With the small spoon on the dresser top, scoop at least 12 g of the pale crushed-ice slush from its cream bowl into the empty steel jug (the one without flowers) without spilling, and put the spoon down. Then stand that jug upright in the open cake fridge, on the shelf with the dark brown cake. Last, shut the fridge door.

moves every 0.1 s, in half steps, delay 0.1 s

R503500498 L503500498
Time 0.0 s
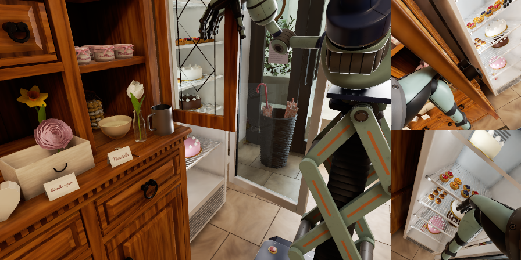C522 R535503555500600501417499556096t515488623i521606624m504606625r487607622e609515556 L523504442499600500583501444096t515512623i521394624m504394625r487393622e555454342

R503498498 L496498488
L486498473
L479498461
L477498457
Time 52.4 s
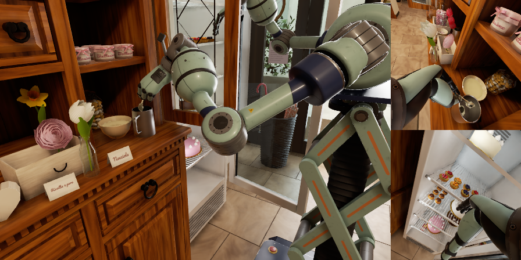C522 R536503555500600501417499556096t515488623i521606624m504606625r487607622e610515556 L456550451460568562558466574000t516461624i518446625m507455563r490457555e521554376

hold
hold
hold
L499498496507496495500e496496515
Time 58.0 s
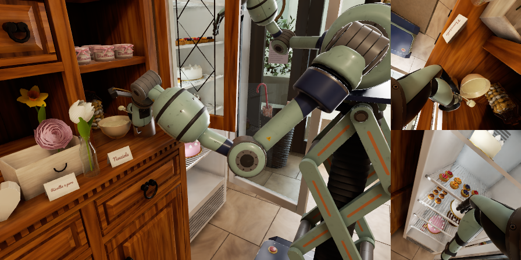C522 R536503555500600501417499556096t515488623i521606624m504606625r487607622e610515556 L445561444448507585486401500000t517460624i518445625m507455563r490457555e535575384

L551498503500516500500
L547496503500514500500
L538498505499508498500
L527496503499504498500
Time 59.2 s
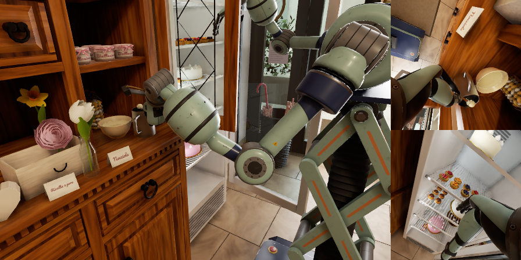C522 R536503555500600501417499556096t515488623i521606624m504606625r487607622e610515556 L458561446458510590485401504000t517460624i518445625m507455563r490457555e539579382

L502478499471504504500
L501476502466506504500
L500476503465506506500
L501476504465504506500
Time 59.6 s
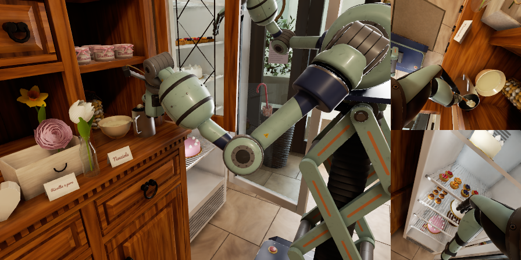C522 R536503555500600501417499556096t515488623i521606624m504606625r487607622e610515556 L457557447460529587489404527000t517460624i518445625m507455563r490457555e532572381

L502476506466504504500
L502476506466506504500
L503478508469506508500e466450522
L503482508469508512500
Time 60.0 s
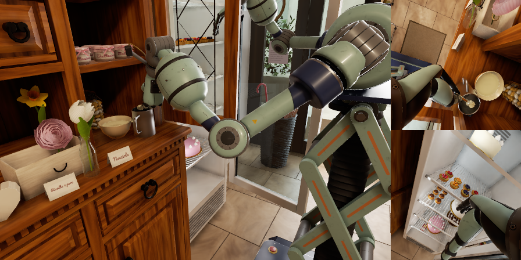C522 R536503555500600501417499556096t515488623i521606624m504606625r487607622e610515556 L457553448462549578494414551000t516460624i518445625m507455563r490457555e524562383

L501488504474514516500
L501494502478518518500
L500494500481520521500
L501492502482520523500
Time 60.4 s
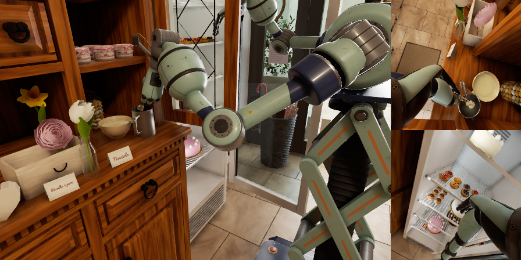C522 R536503555500600501417499556096t515488623i521606624m504606625r487607622e610515557 L457552449463559572511426567000t516460624i518445625m507455563r490457555e521556383

L502492503482520523500
L501494502479520522500
L501494504479520522500
L502494503481518521500
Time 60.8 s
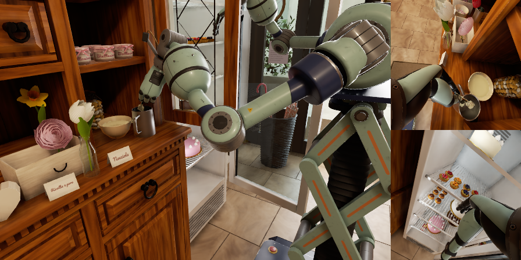C522 R536503555500600501417499556096t515488623i521606624m504606625r487607622e610515557 L456551450463564568534441574000t516460624i518445625m507455563r490457555e520554379

L502494503482518523500
L502494503482520523500
L504494502484518519500
L504494502488512514500e494490502
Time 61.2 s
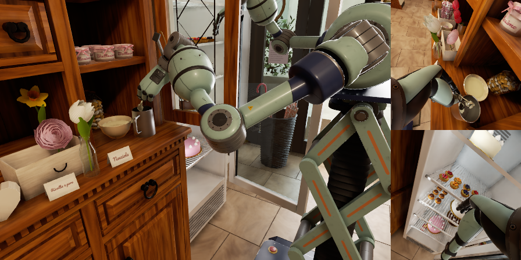C522 R536503555500600501417499556096t515488623i521606624m504606625r487607622e610515557 L456550451461567563553460575000t516460624i518445625m507455563r490457555e520552376

L503496500493506507500
L503498498
hold
Lt503486495
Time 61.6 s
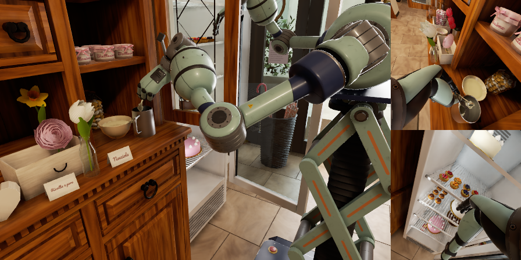C522 R536503555500600501417499556096t515488623i521606624m504606625r487607622e610515556 L456550451461568562558466574000t516460624i518445625m507455563r490457555e519551374

hold
hold
hold
hold
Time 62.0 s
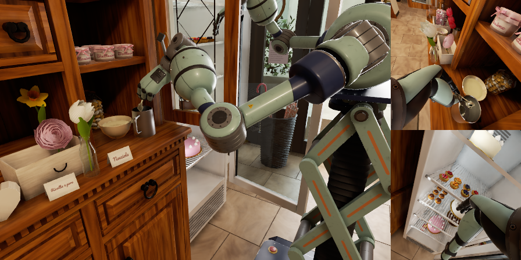C522 R536503555500600501417499556096t515488623i521606624m504606625r487607622e610515556 L456550451461568562558466574000t517460624i518445625m507455563r490457555e520551374

hold
hold
hold
hold
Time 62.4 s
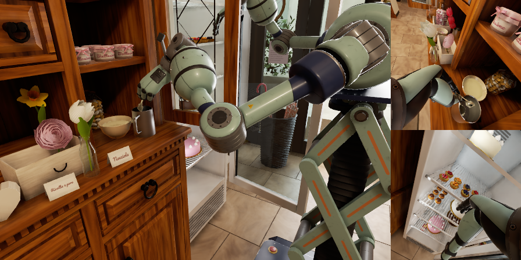C522 R536503555500600501417499556096t515488623i521606624m504606625r487607622e610515556 L456550451461568562558466574000t517460624i518445625m507455563r490457555e520551374

L501500494507496495500
L499500491515490490500
L497502490521486485500
L495502489524484483500
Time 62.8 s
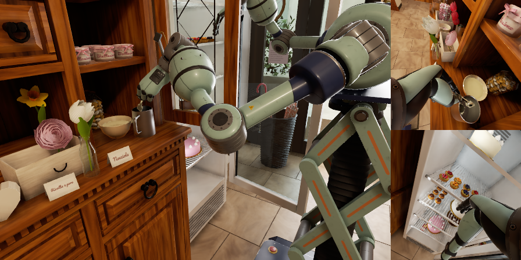C522 R536503555500600501417499556096t515488623i521606624m504606625r487607622e610515556 L456550450461565565552457574000t517460624i518445625m507455563r490457555e520552374

L495502489524482483500
L496504488523482481500
L497504490525482480500
L497502490526482481500
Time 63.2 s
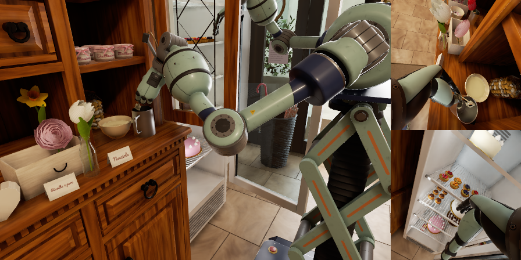C522 R536503555500600501417499556096t515488623i521606624m504606625r487607622e610515556 L454551448461558571535437570000t517460624i518445625m507455563r490457555e521555376

L499504491526482481500
L497504492523482481500e499506523
L490502493522482479500e494498526
L480502492521482478500
